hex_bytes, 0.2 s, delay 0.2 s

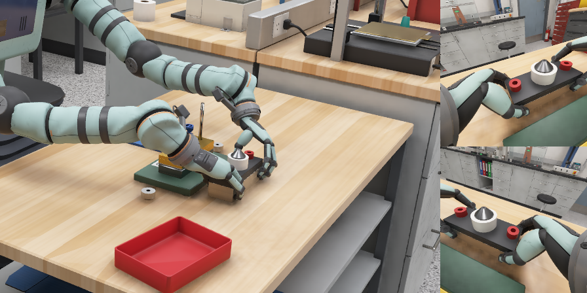R 54 599 1262, 25 83 50, 89 1 -46, 47, tips 13 10 104, 17 69 105, 3 70 106. L 106 601 1362, -28 81 -51, -89 -1 46, 47, tips 14 -9 105, 18 -69 105, 3 -69 105. Base. Camera 619, 3 38 93, 100 -8 0

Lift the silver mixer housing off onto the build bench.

8008008008008008005EE8027BD7FF7F98378007FE8288008008008008008008005EE8008477FF7FD7D88008047E6800800800800
